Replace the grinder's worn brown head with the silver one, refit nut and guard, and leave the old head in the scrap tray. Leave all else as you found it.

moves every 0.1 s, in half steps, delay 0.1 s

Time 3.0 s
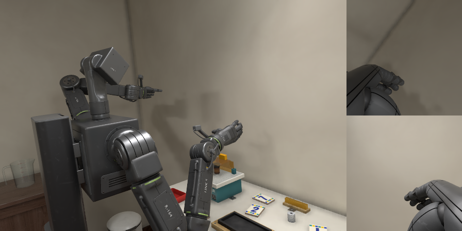C507 R546547493512497599595470488080t513490603i518589604m503590605r489590602l476588586e496614410 L475508599586514549549503413081t513510603i518411604m503411605r489410602l476412586e376493556

hold
Li501500500r500513501l500504502
Li502500500m501500500r500537494l502524506
Lm502500500r502552471l505549493
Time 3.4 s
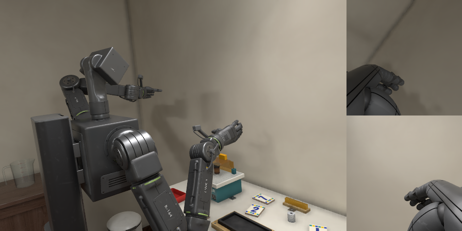C507 R546547493512497599595470488080t513490603i518589604m503590605r489590602l476588586e496614410 L475508599586514549549503413081t513510603i518411604m503411605r489419603l477415588e376493556

Lr502539456l506549469
Lr502518465l504527462
Lr501503484l501506472
Lr500500497l500500491
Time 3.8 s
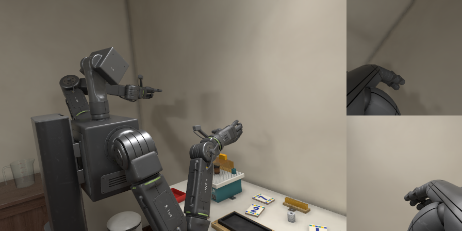C507 R546547493511497599595470488080t513490603i518589604m503590605r489590602l476588586e496614410 L475508599586514549549503413081t513510603i520411604m505411605r491467561l482468557e376493556

Lr500499496l500500496
Lr500499497l500499498
Ri501500500r500487501l500496502
Ri502500500m501500500r500463494l502476506 Lr500500499
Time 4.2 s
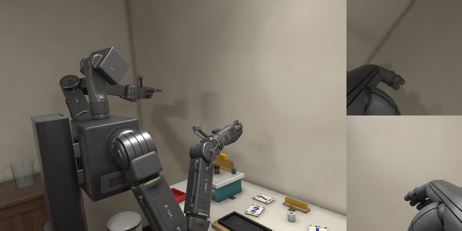C507 R546547493512497599595470488080t513490603i518589604m503590605r489589602l476588586e496614410 L475508599586514549549503413081t513511603i520411604m505411605r492466556l482467550e376493556

Rm502500500r502448471l505451493
Rr502460456l506451469
Rr502484464l504473462
Rr501497484l501494472
